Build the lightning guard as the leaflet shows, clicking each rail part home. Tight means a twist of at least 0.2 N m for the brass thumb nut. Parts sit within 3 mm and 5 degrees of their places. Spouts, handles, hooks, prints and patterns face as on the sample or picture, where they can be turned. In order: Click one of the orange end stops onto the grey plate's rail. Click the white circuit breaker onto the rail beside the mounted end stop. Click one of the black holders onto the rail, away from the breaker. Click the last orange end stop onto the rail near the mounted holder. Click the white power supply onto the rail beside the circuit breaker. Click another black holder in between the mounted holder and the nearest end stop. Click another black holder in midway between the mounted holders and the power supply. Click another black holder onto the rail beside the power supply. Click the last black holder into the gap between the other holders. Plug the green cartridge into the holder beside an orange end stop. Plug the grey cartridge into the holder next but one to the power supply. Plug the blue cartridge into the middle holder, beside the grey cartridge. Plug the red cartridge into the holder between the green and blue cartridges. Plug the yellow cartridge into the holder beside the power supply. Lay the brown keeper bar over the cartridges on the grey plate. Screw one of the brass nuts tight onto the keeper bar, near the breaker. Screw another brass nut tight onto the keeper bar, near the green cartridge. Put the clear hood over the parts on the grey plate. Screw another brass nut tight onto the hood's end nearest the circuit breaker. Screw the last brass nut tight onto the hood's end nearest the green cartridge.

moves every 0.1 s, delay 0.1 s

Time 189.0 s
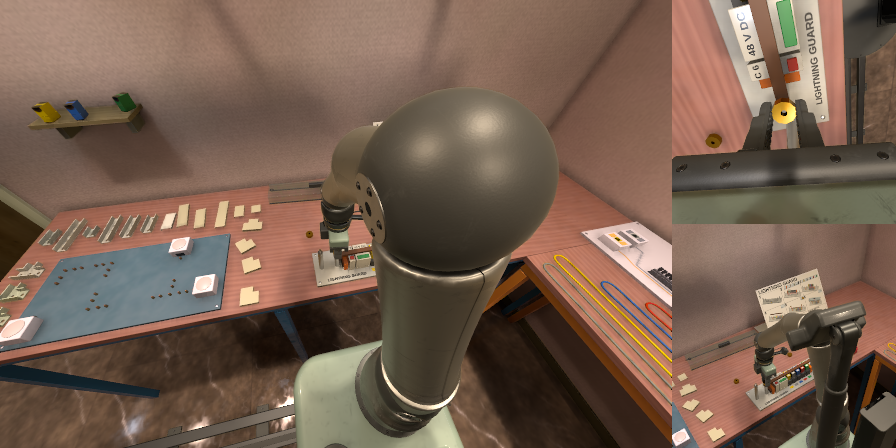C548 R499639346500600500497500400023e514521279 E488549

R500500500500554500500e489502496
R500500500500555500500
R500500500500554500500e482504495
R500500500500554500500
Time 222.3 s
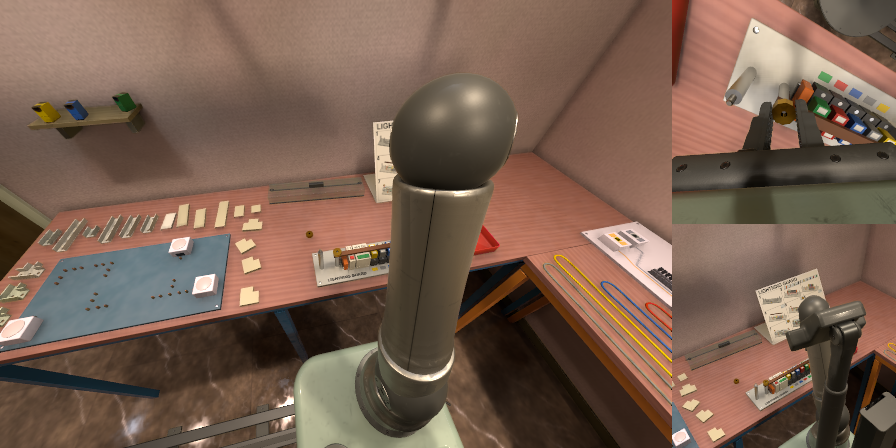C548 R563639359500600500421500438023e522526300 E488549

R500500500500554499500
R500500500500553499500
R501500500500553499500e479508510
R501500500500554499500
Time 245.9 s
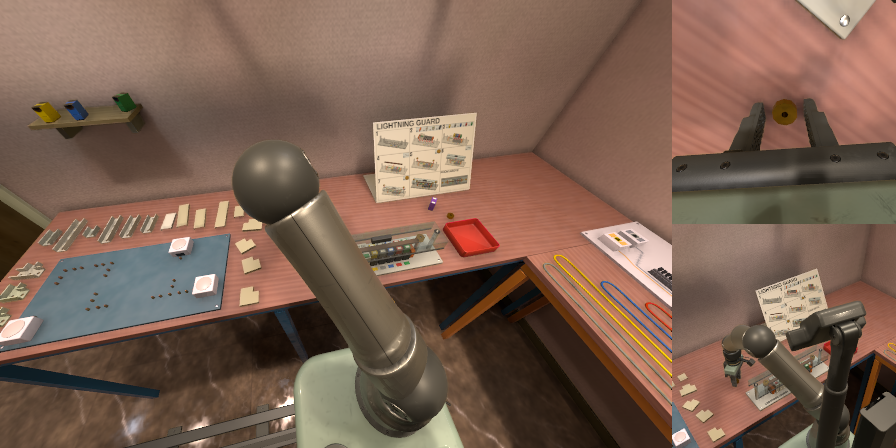C548 R474658377501600500437500422040e480543306 E488549

R500500500500500501460
Re497501499
hold
hold
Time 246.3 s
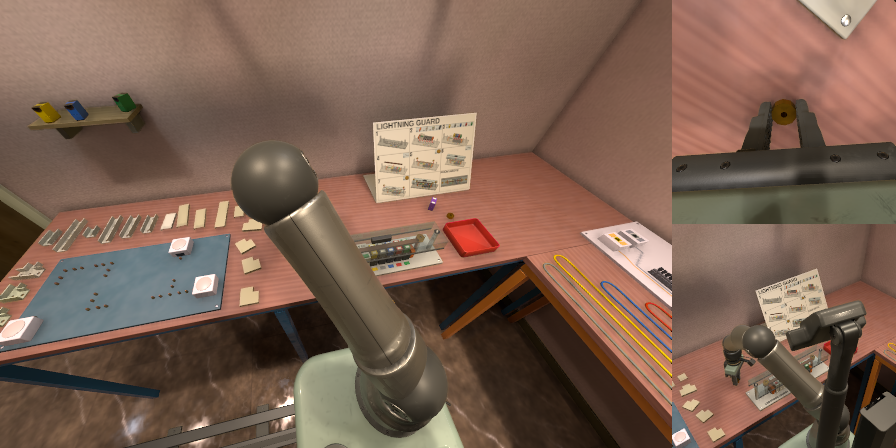C548 R474658377500600500438500422024e480543306 E488549

hold
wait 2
R500492500500498500500
R500484500500495500500
R500476500500490500500
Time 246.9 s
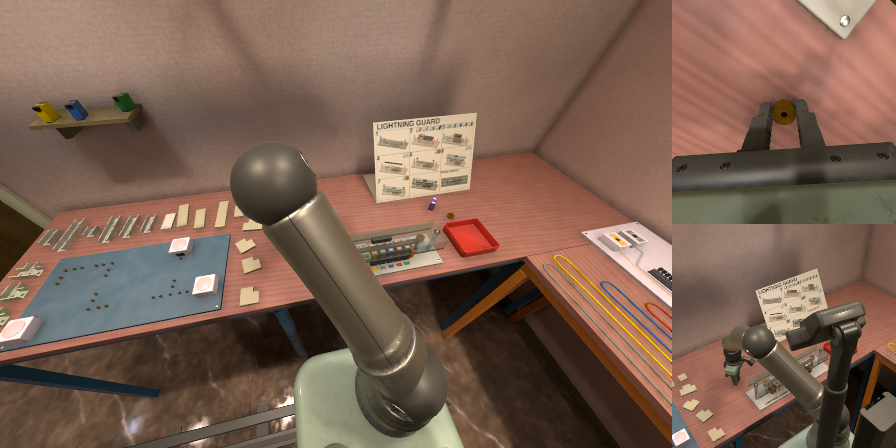C548 R474657377500600500438500422024e480543305 E488549

R500472500500486499500
R501471497500484499500
R502472493499483500500
R504475488499482500500
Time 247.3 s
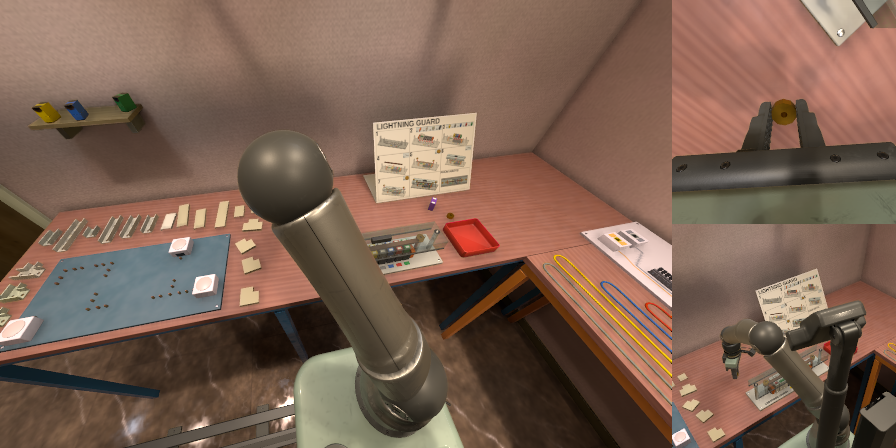C548 R474645376500600500455500411024e486537301 E488549

R506478484500482500500
R507481479500482500500
R509483477500483500500
R509484475500483500500
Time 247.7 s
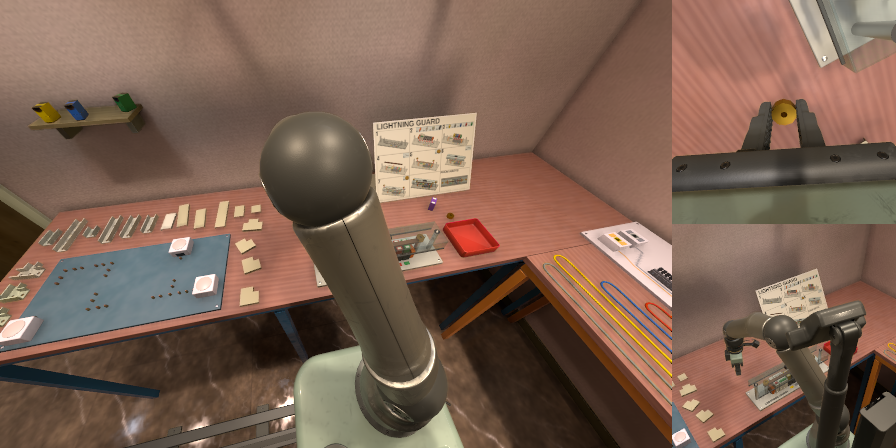C548 R477635369500600500481500402024e495530294 E488549

R509485473499482500500
R510485473499482500500
R510485473500483500500
R510486473500483500500
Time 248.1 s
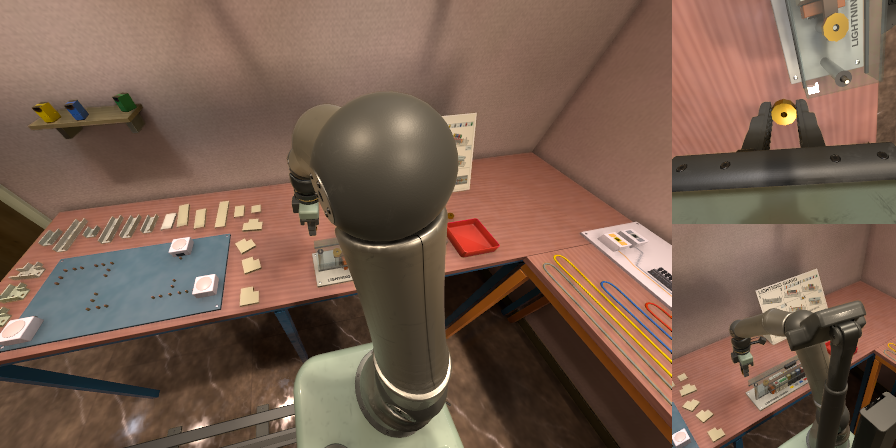C548 R480629359500600500505500400024e508524285 E488549

R509488475500482500500
R508492478500483500500
R507495480499485500500
R505500487499488500500
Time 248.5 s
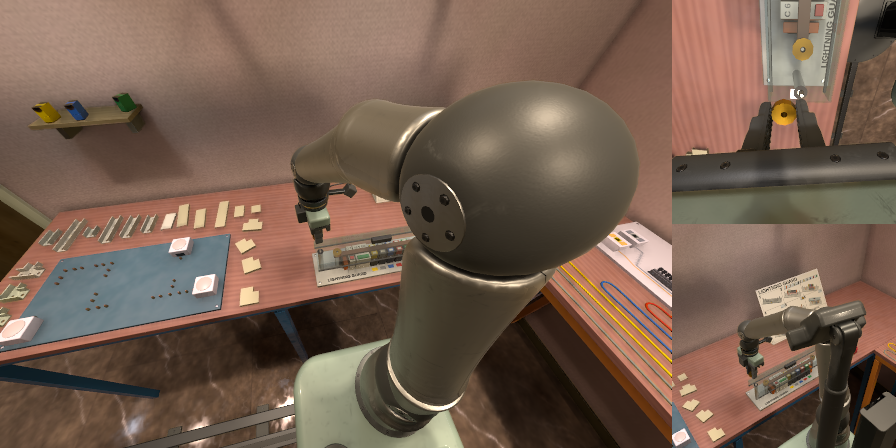C548 R485623348500600500531500405024e522520277 E488549

R502504494500492500500
R500504498500496500500
hold
hold
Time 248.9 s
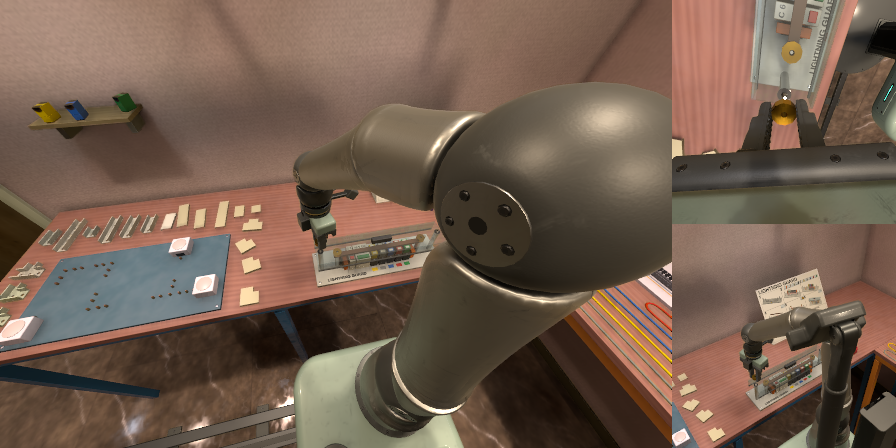C548 R487624343500600500546500411024e525520275 E488549

hold
R500509500500500499500
R500518499
R500517499
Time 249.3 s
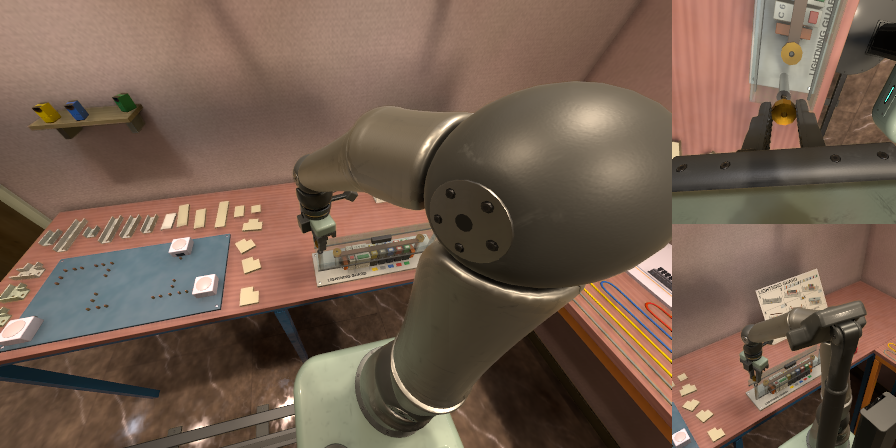C548 R487627343501600499546499411024e524520276 E488549

R501511500
R500508500
R500505500
R500503500
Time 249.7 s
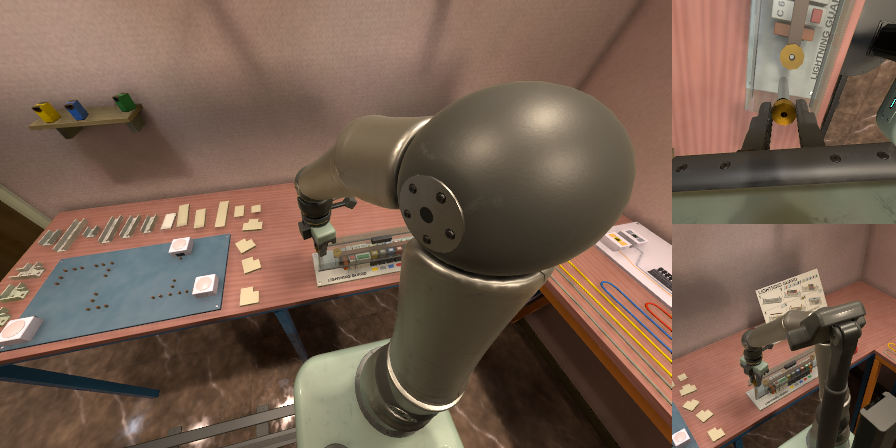C548 R487631343501600499546499411024e520520277 E488549

R500502500
R500501500500500500500
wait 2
R500501500500512500500
R500501500500525500500
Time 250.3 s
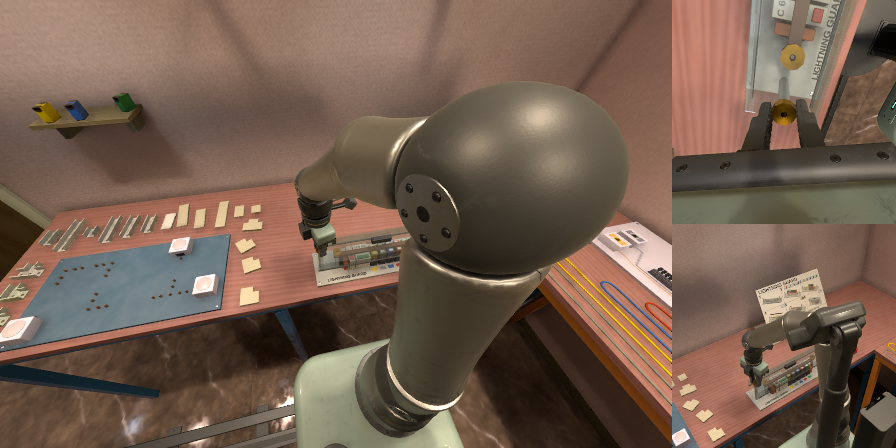C548 R487632343500600500544500410024e520520278 E488549

R500501500500537500500
R500501500500546500500
R500501500501551500500
R500501500501552500500
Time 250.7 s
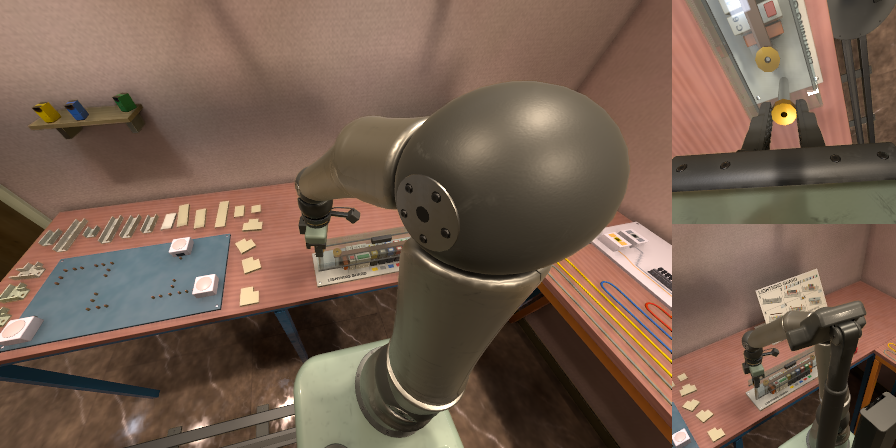C548 R487632343500600500496500400024e520520278 E488549

R500501500500551500500
R500501500500552500500
R501501500500552500500e496501498
R501501501500552500500
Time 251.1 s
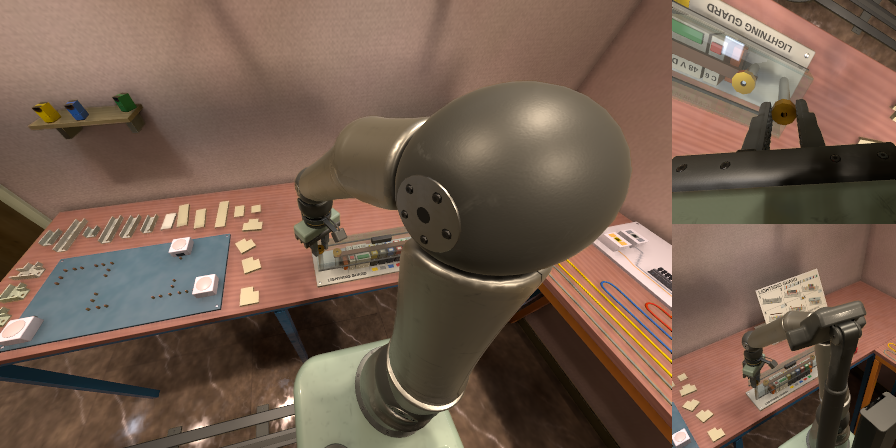C548 R486632343500600500420500439024e520520278 E488549

R501501501500552499500
R501501501500552500500
R501501501501552500500
R501501501501552499500
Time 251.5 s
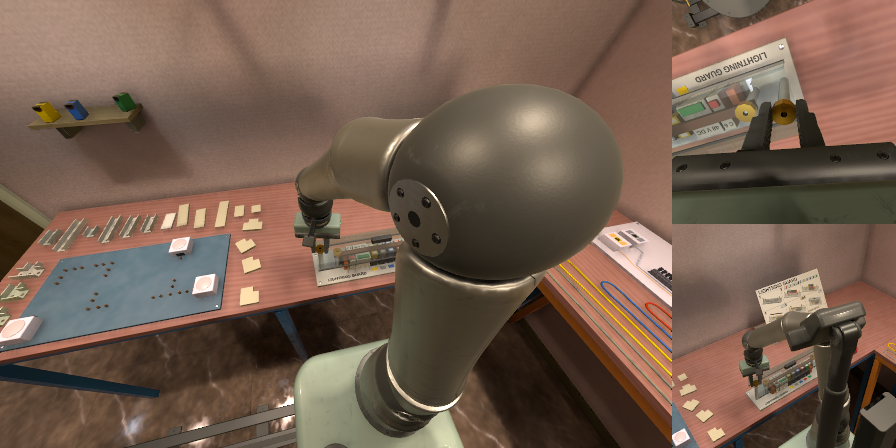C548 R487632343500600500400500503024e519520277 E488549

R501501501500551499500
R501501501500551500500
R501501501501552500500
R501501500500552499500
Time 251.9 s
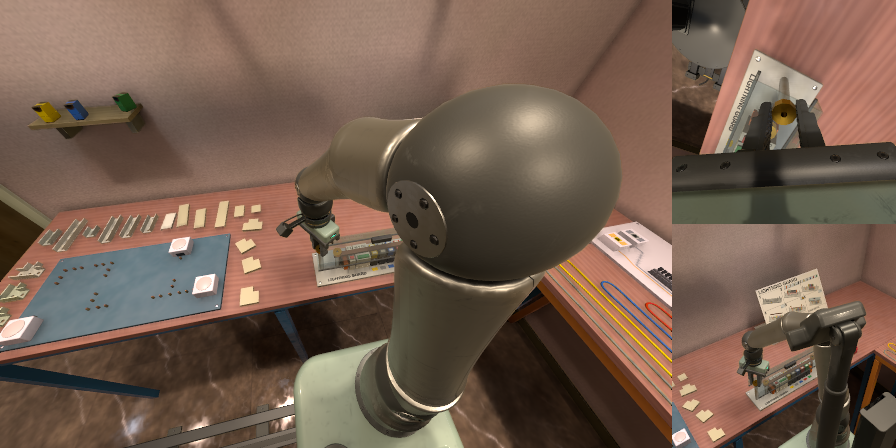C548 R486632343500600500438500578024e518520277 E488549

R501501500500552500500
R501501500501552500500e496500498
R501501500500552499500
R501501500500550499500
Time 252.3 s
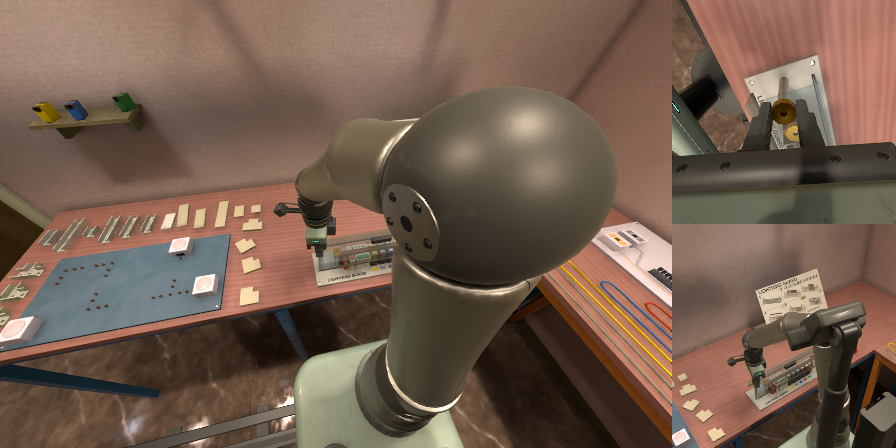C548 R486632343500600500511500599024e517521276 E488549

R501501500500544500500
R501501500500537500500
R501501500500527500500
R501501500500517500512
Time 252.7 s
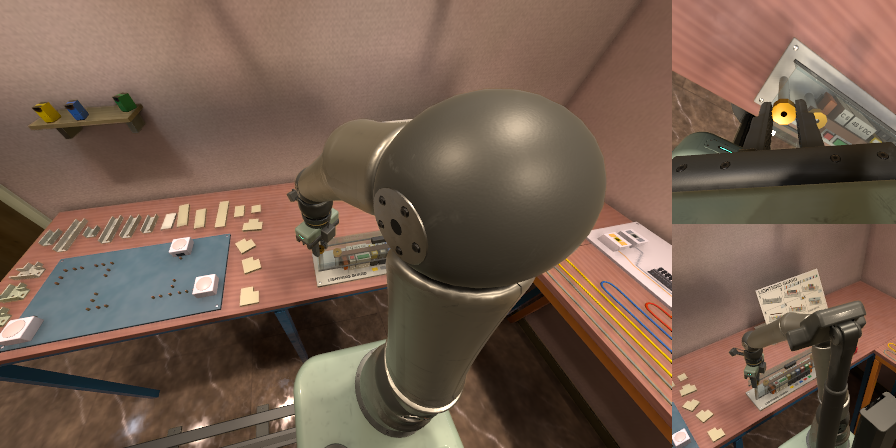C548 R487632343500600500566500575023e516521276 E488549

R501501500500509500500
hold
hold
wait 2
R500500500500477500500
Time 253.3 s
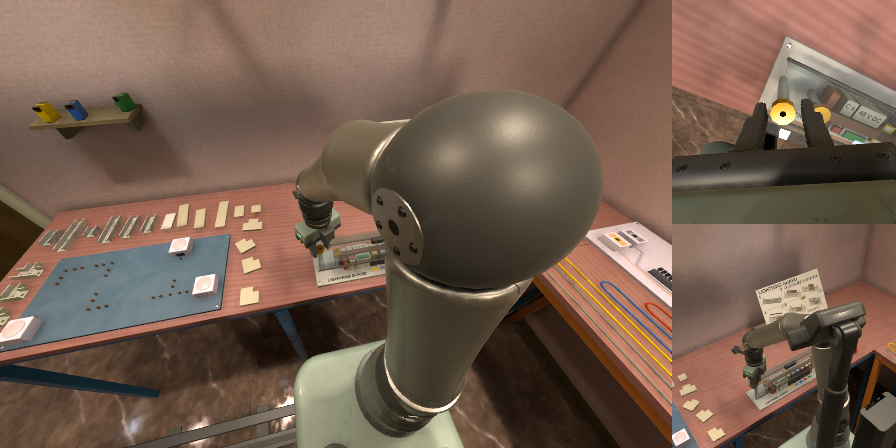C548 R487633343500600500575500567035e516521276 E488549

R500500500500454500500
R500500501500447500500
R499500500500447500500
R499499500500446500500
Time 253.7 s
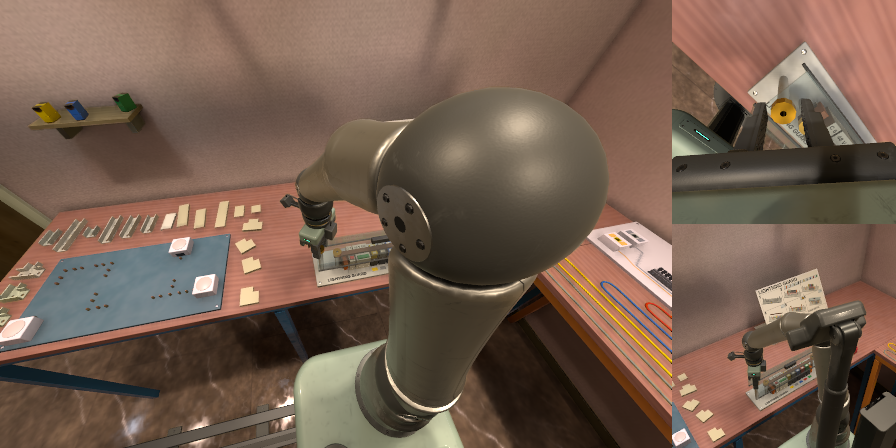C548 R487633343500600500530500596035e517521276 E488549

R500499500500446500500
R501500500500446500500
R500501500499446500500
R500500500499446500500
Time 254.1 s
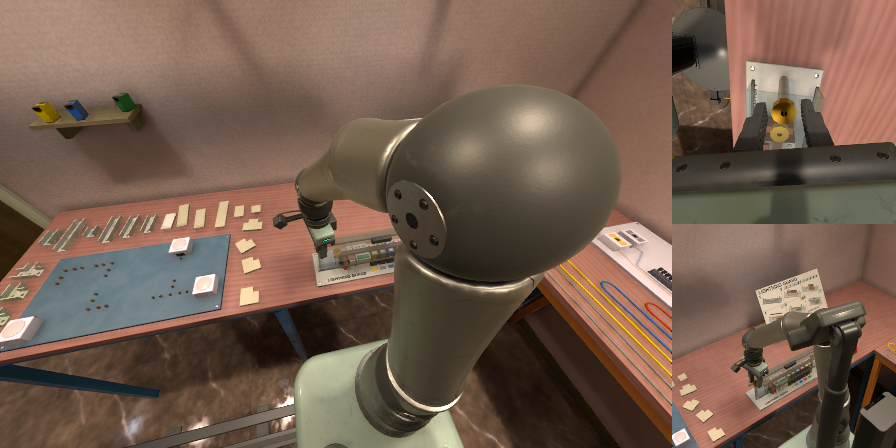C548 R487632343500600500460500591035e518520277 E488549

R500500500500447500500
R500500500500447500500
R500500500500446500500
R500500500500446500500
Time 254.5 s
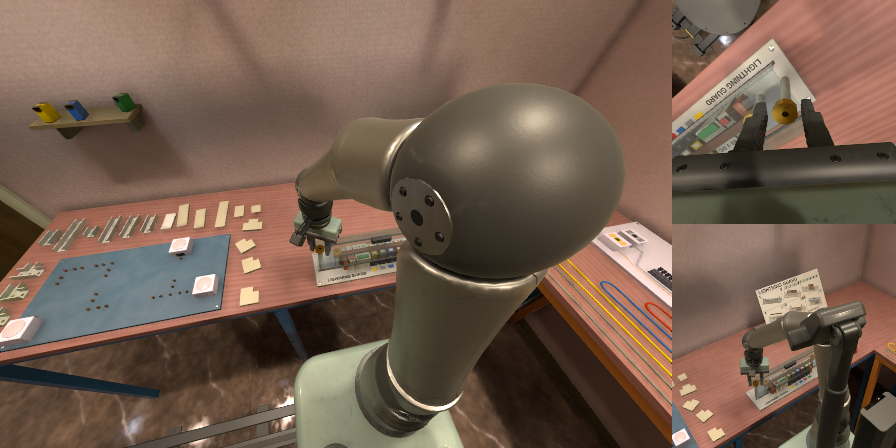C548 R487632343500600500406500533035e519520277 E488549

R500500500500446500500
R500500500499446500500
R500500500499446500500
R500500500500446500500
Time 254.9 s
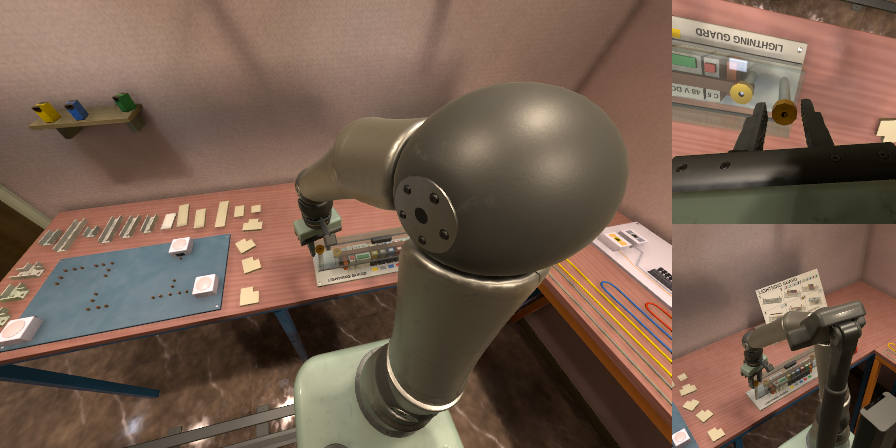C548 R487632343500600500412500453035e519520278 E488549

R500500500500447500500
R500500500500446500500
R500500501500446500500
R500500500500446500500
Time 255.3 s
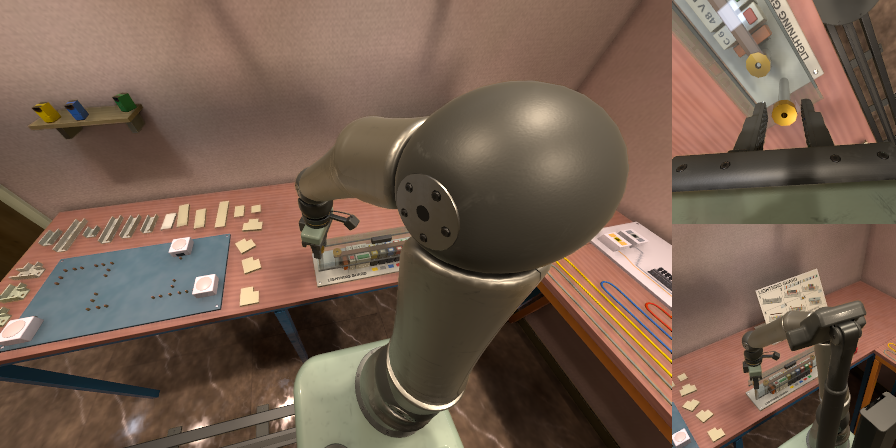C548 R487632343500600500484500401035e520520278 E488549

R500500500500446500500
R500500500500447500500
R500500500500447500500
R500500500500446500500e498501498
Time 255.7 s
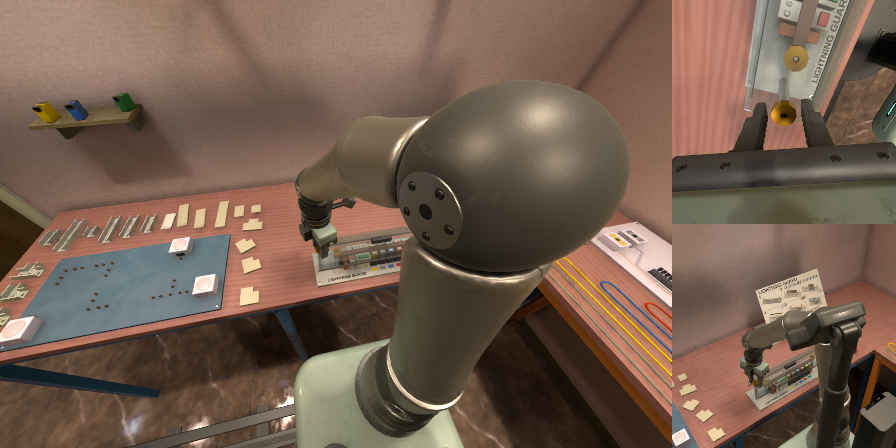C548 R487632343500600500561500420035e520520278 E488549

R500500500500448500500
R499500500500459500500
R501500500500473500500
R500500500500486500500
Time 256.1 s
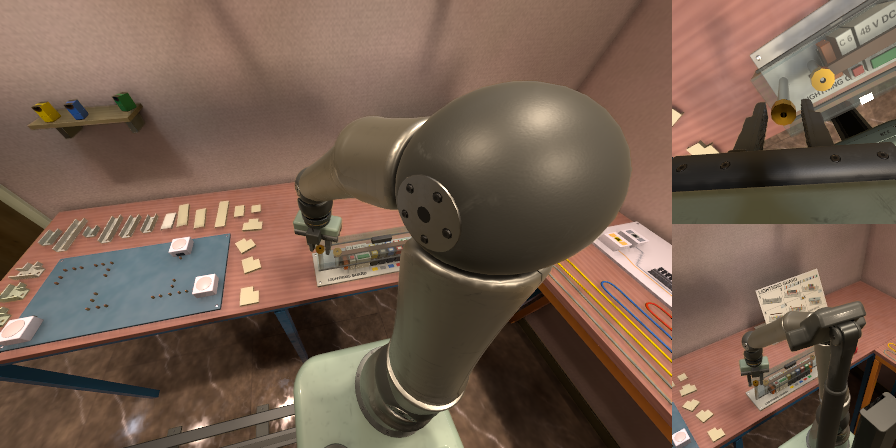C548 R487632343500600500598500482035e520520278 E488549

R500500500
hold
R500500500500500500465
hold
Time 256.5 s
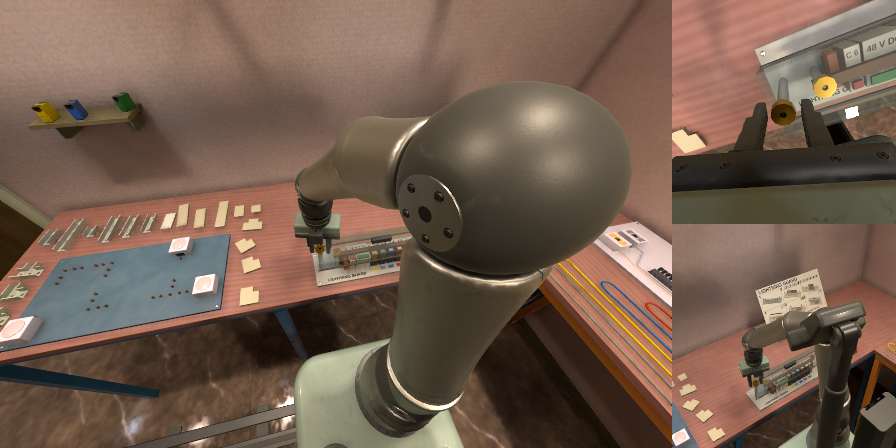C548 R487632343500600500600500494035e520520278 E488549

hold
hold
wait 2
R501500500500512500500
R501500500500525500500
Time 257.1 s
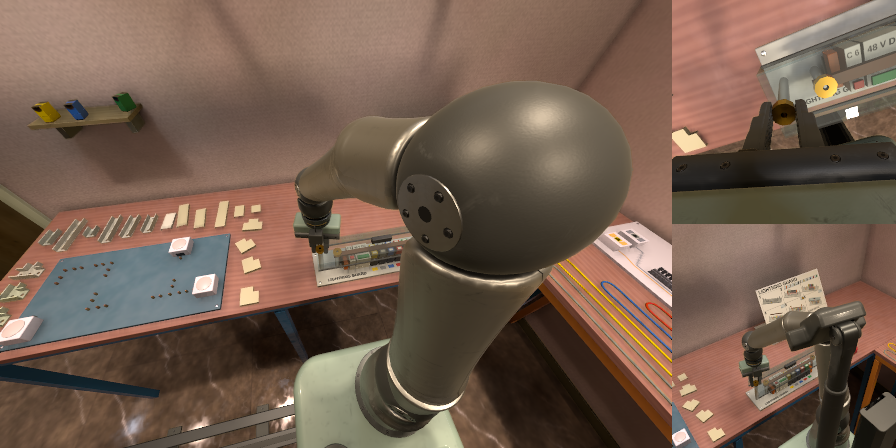C548 R487632343500600500600500492023e520520278 E488549

R501500500500538500500
R501500500500549500500
R501500500500554500500
R501500500500555500500
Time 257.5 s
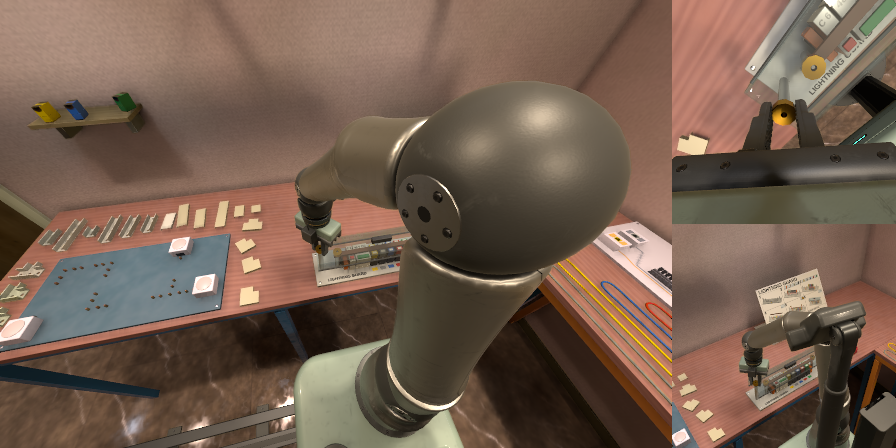C548 R487632343500600500577500436023e520520278 E488549

R501500500500555500500
R501500500500555500500
R501500500500554500500
R501500500500554500500
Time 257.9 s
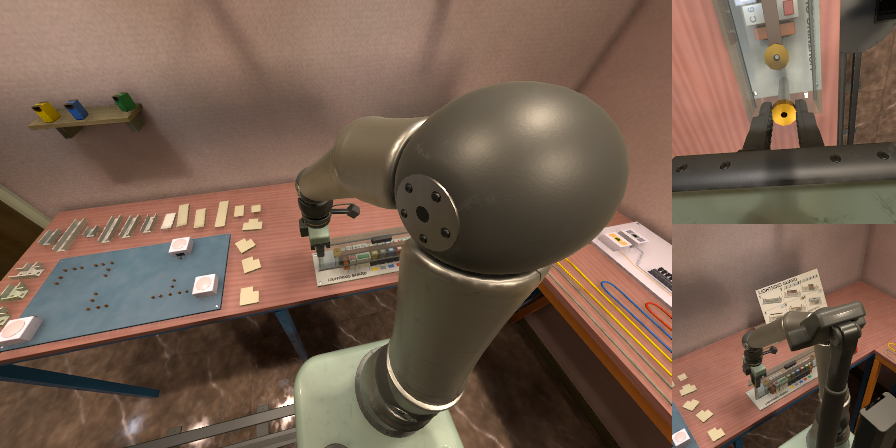C548 R487632343500600500515500401023e520520278 E488549

R501500500501555500500
R501500500501555499500
R501500500500555499500e496500498
R501500500500555500500
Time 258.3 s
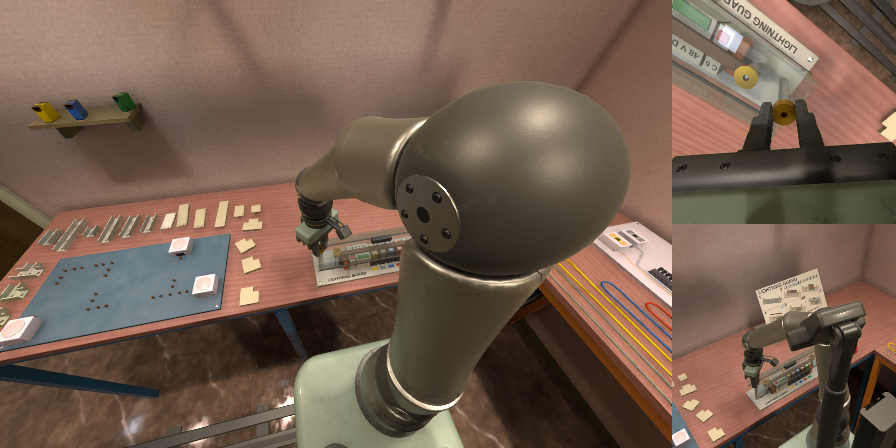C548 R487632343500600500431500428023e520520278 E488549

R501500500500554500500
R501500501500554499500
R501500501500555499500
R501500501500555500500
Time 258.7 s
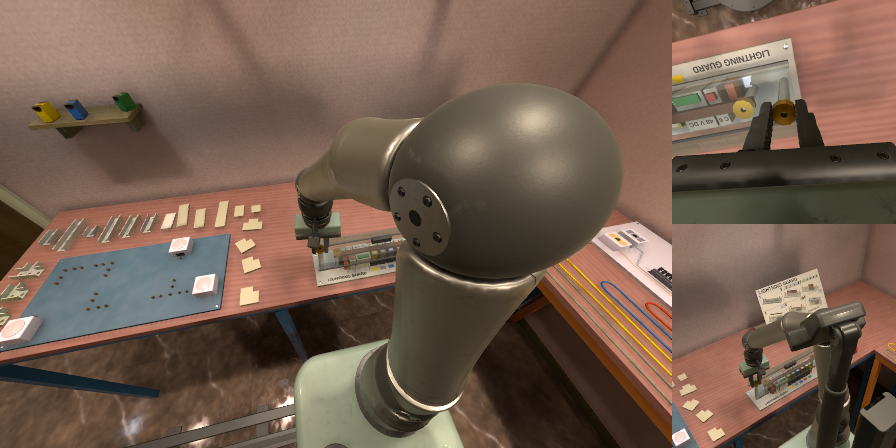C548 R487632343500600500400500491023e519520277 E488549

R501500501500554499500
R501500501500554499500
R501499500501554499500
R501499500500554499500e496500498
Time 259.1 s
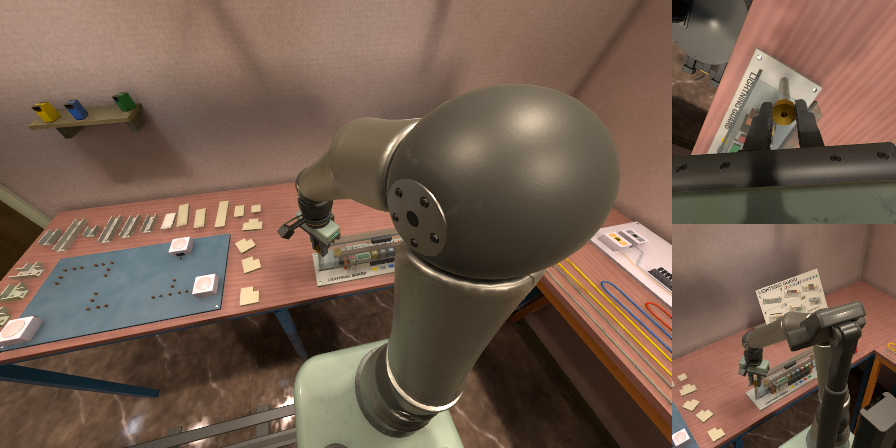C548 R486632343500600500426500567023e518520277 E488549

R501499500500555500500
R501499500500555500500
R501499500500554500500
R501499500500552499500
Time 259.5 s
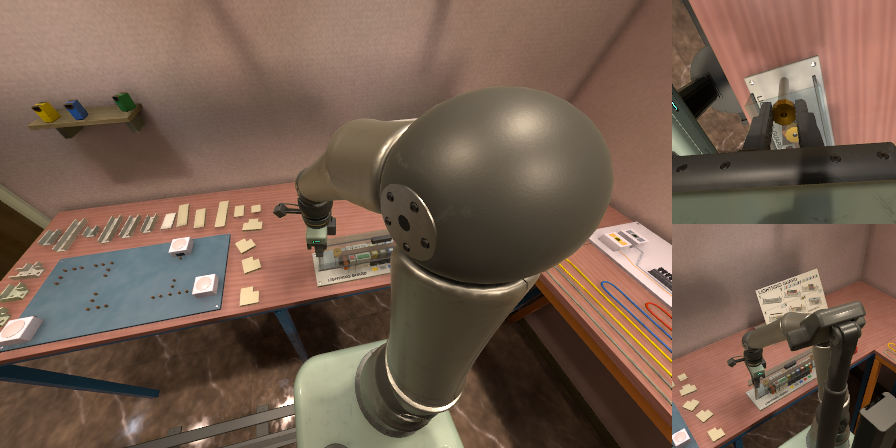C548 R486632343500600500509500600023e517520276 E488549

R501499500500546499500
R501499500500537500500
R501499500500526500500
R501499500500517499512
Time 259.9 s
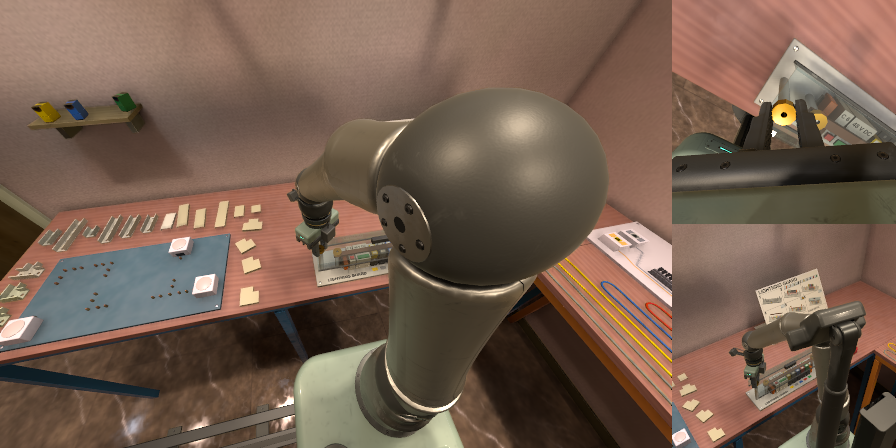C548 R486632343500600500567500575023e517521276 E488549

R501499500500509499500
hold
hold
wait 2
R500500500500477500500
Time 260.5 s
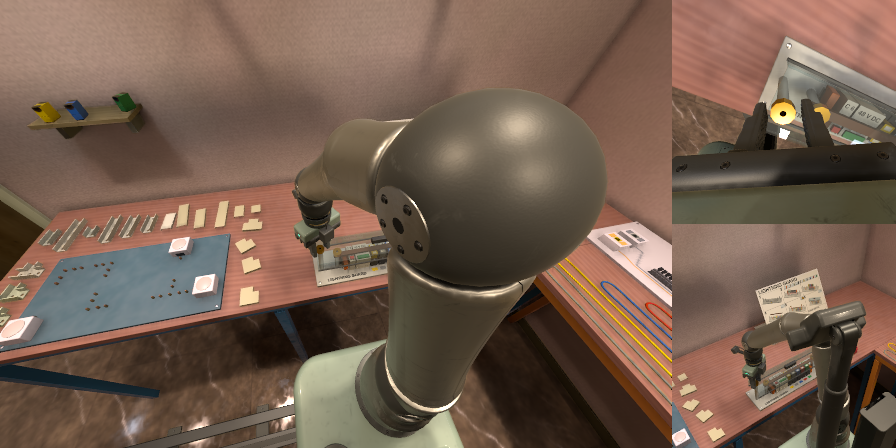C548 R487632343501600500575500566035e516521276 E488549

R500500500500454500500
R500500500500447500500
R500500500500447500500
R500500500499446500500
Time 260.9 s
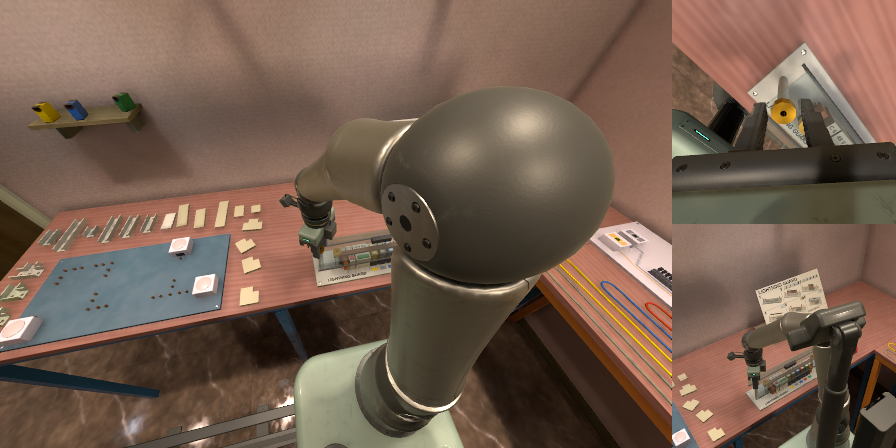C548 R487632343501600500530500596035e517520276 E488549

R500500500499446500500
R500500500500446500500
R500500500500446500500
R500500500499446500500
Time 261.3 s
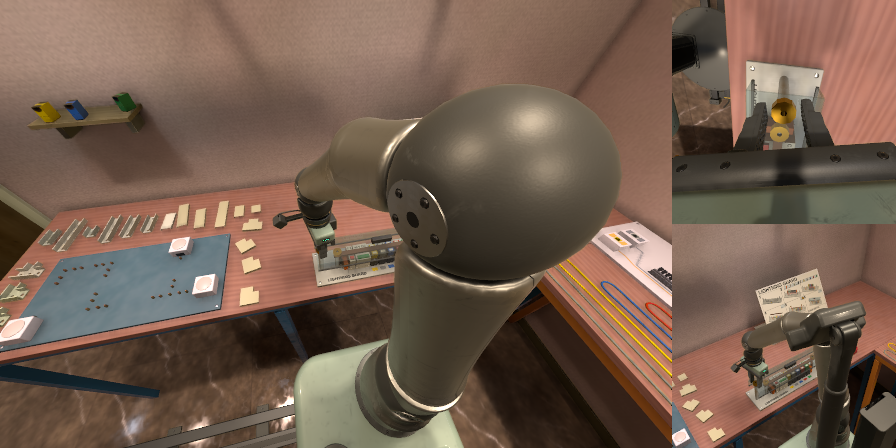C548 R487632343501600500450500587035e519520277 E488549

R500500500499446500500
R500500500500447500500
R500500500500447500500e498500499
R500500500499446500500
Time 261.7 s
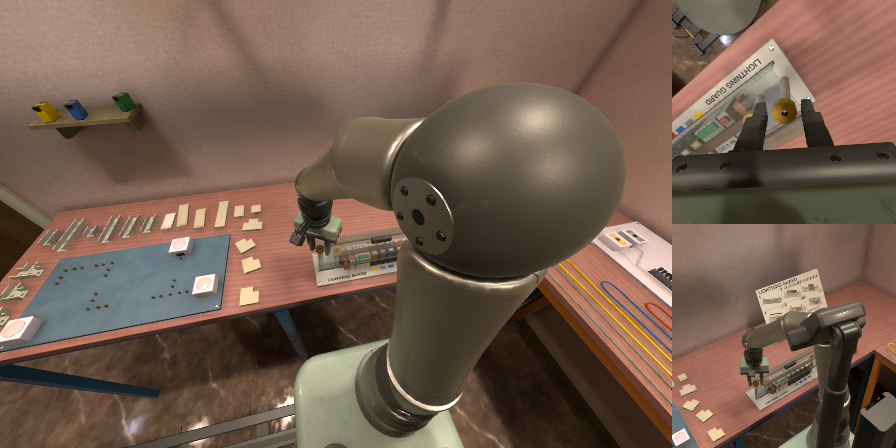C548 R487632343501600500403500523035e519520277 E488549

R500500500499446500500
R501500500500446500500
R500500500500446500500
R500500500500446500500
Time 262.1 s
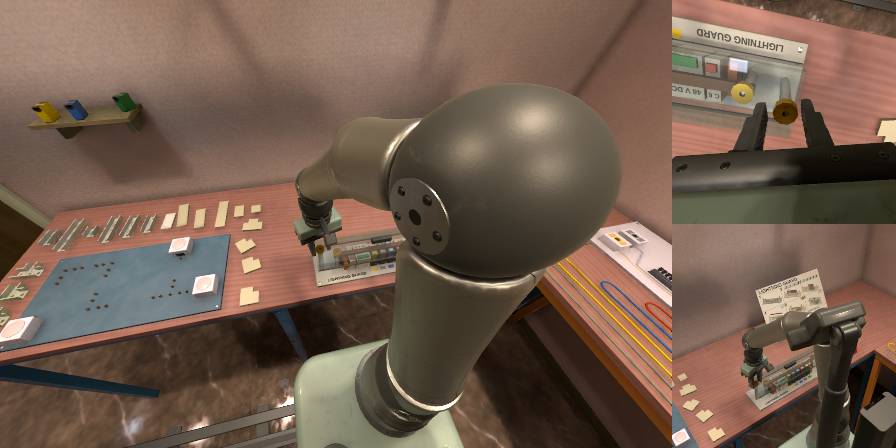C548 R487632343500600500417500445035e519520277 E488549

R500500500500446500500
R500500500500446500500
R500500500500446500500
R500500500500447500500
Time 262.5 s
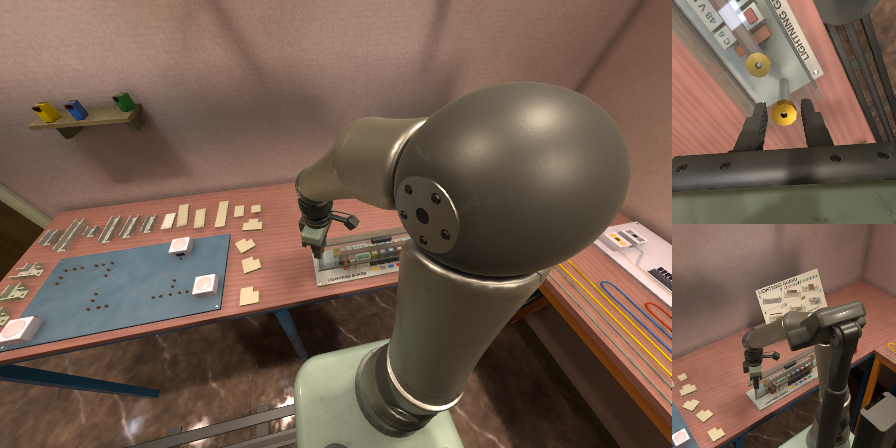C548 R487632343500600500474500404035e519520278 E488549

R500500500500447500500
R499500500500446500500
R500500500500446500500
R500500500500446500500
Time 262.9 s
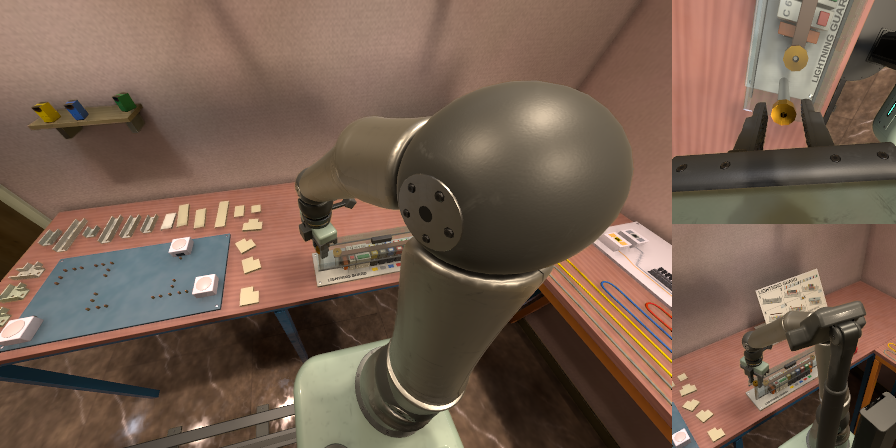C548 R487632343500600500552500415035e520520278 E488549

R500500500500448500500
R500500500500459500500
R500500500500473500500
R500500500500486500500
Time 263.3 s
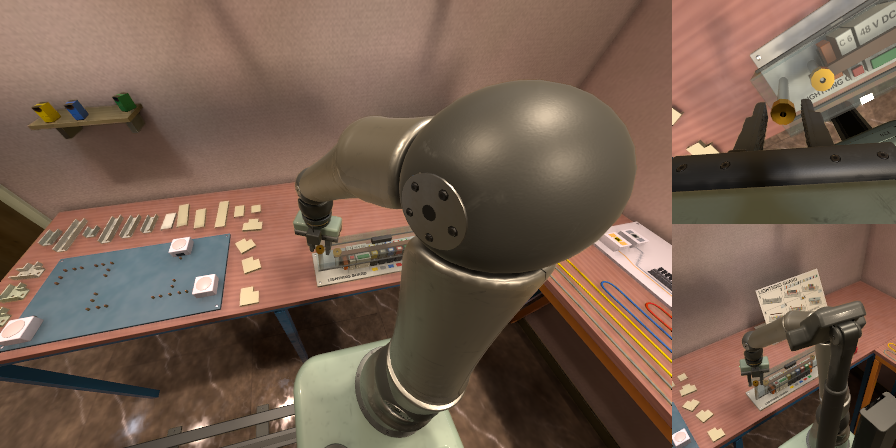C548 R487632343500600500598500482035e520520278 E488549

hold
hold
R500500500500500500465
hold
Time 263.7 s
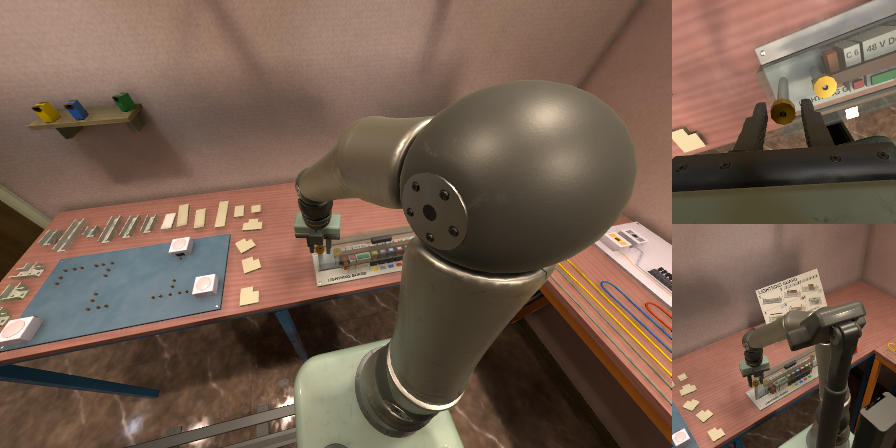C548 R487632343500600500600500495035e520520278 E488549

hold
hold
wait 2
R501500500500512500500
R501500500500526500500
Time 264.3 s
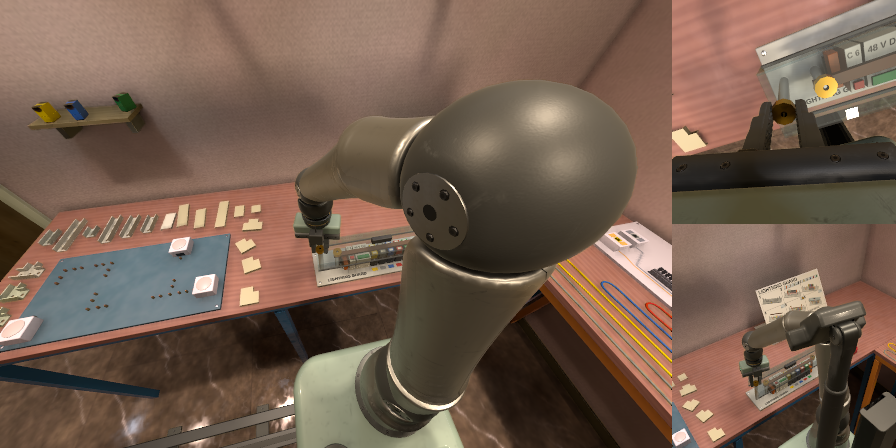C548 R487632343500600500600500493023e520520278 E488549

R501500500500539500500
R501500500500549500500
R501500500500554500500
R501500500500555500500
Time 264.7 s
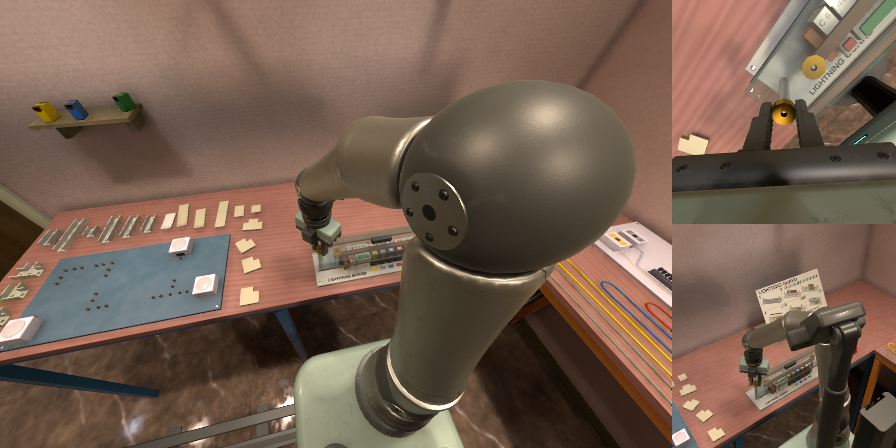C548 R487632343500600500577500436023e520520278 E488549

R501500500500554500500e495500498
R501500500500554500500
R501500500500555500500
R501500500500555500500
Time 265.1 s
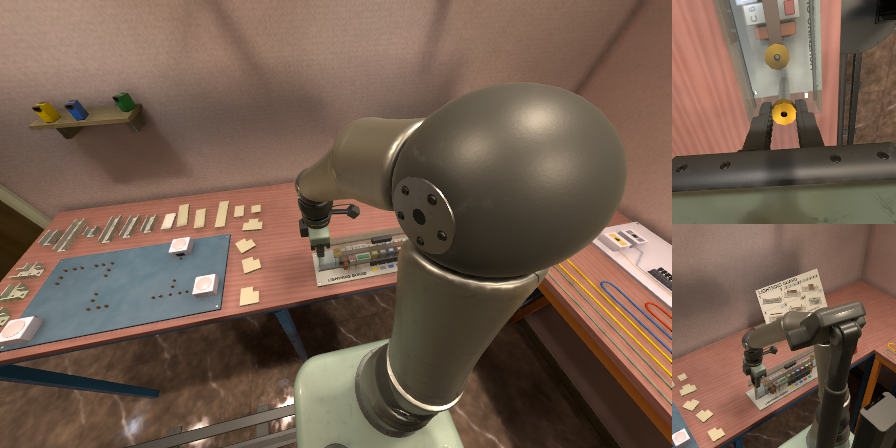C548 R487632343500600500505500400023e519520277 E488549

R501500500500555500500
R501500500500554500500
R501500500500554500500
R501500500500554500500
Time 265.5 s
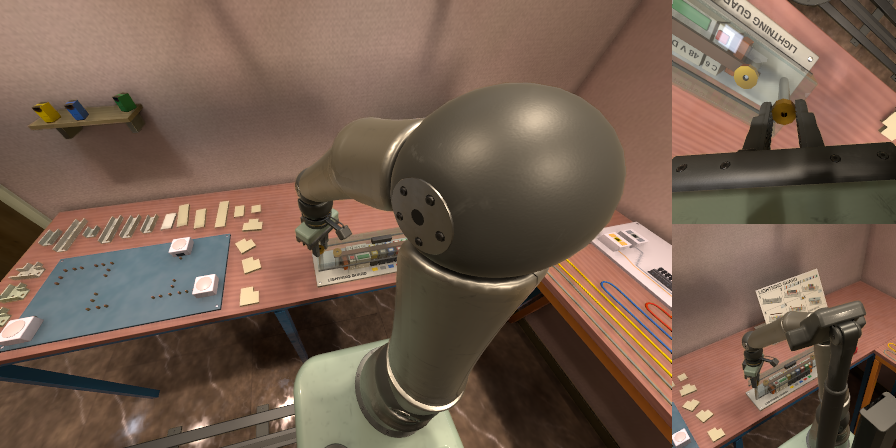C548 R487632343500600500430500428023e519520277 E488549

R501500500500554500500
R501500500500554500500
R501500500500555500500
R501500500500555500500
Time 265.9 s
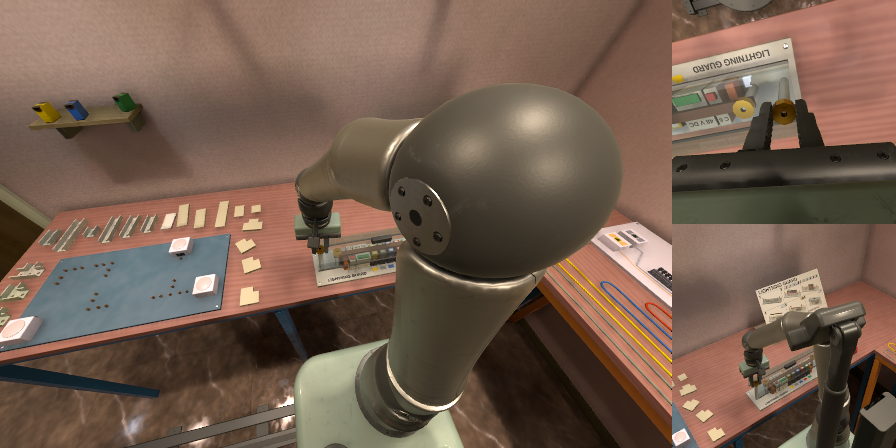C548 R487632343500600500400500502023e519520277 E488549

R501500500500554500500
R501500500500554500500
R501500500500554500500
R501499500500554499500e496501497
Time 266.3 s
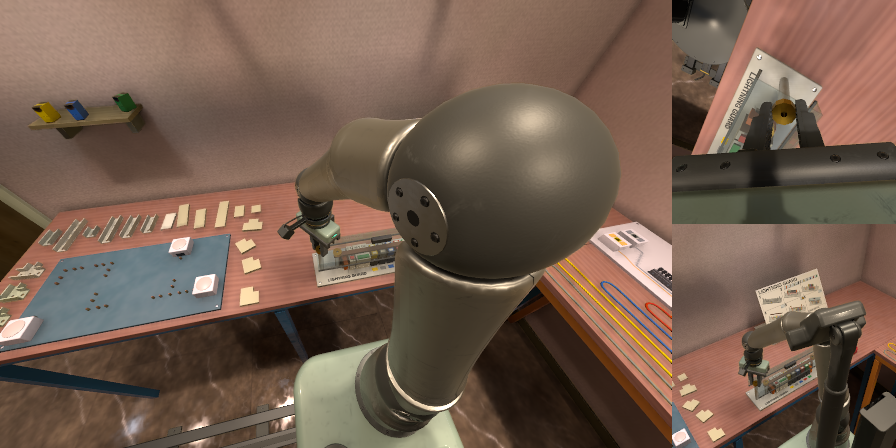C548 R487633343500600500434500575023e518520277 E488549

R501499500500554499500
R501499500500554500500
R501499500500554500500
R501499500500553499500
